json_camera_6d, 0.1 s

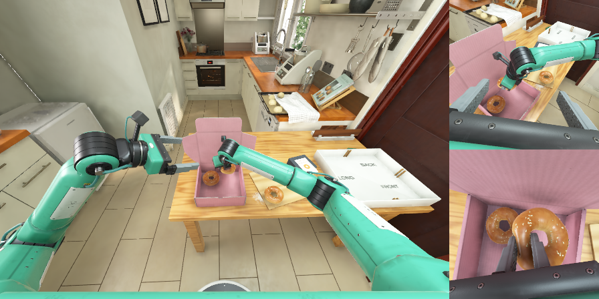R -11 89 796, -13 42 90, 94 -23 24, 22. L -120 9 462, 69 0 73, 56 64 -53, 110. Base. Head 0 42. Camera 749, 0 -74 -67
{"right": {"position": [-0.011, 0.089, 0.796], "rotation": [-0.311, -0.879, 0.362, 0.941, -0.233, 0.244], "gripper": 0.022}, "left": {"position": [-0.120, 0.009, 0.462], "rotation": [0.466, -0.768, -0.439, 0.555, 0.640, -0.531], "gripper": 0.110}, "base": [0.000, 0.000, 0.000], "head": [-0.001, 0.733]}

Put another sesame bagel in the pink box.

{"right": {"position": [-0.009, 0.110, 0.817], "rotation": [-0.312, -0.879, 0.362, 0.941, -0.234, 0.243], "gripper": 0.022}, "left": {"position": [-0.120, 0.009, 0.462], "rotation": [0.466, -0.768, -0.439, 0.555, 0.640, -0.531], "gripper": 0.110}, "base": [0.000, 0.000, 0.000], "head": [-0.002, 0.734]}
